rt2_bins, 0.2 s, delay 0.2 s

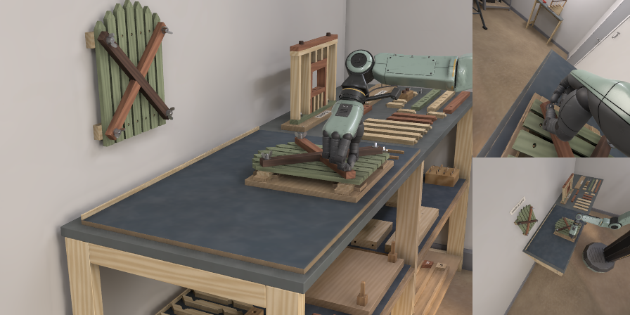R 595 -42 77, -1 0 -100, 46 89 0, 6, tips 22 38 128, 24 74 130, 8 53 90, -14 48 80. Base. Camera 726 1496 580, 9 -95 -29, -100 -8 -2

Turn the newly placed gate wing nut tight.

0 128 128 129 129 128 78 243 128 128 129 128 128 128 128 128 128 128 128 128 128 128 128
